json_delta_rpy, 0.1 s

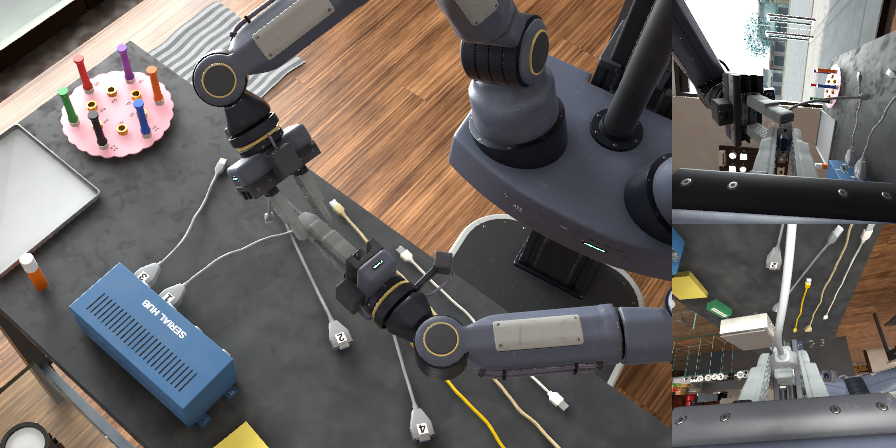R 503 -275 1092, 21 74 -64, -96 27 0, 30. L 509 -258 1087, -26 -97 -1, 0 1 -100, 14. Camera 1014 62 2070, -46 -27 -85, -53 85 2

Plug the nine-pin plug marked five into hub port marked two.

{"right": {"grip": 0.00}, "left": {"grip": 0.23}}
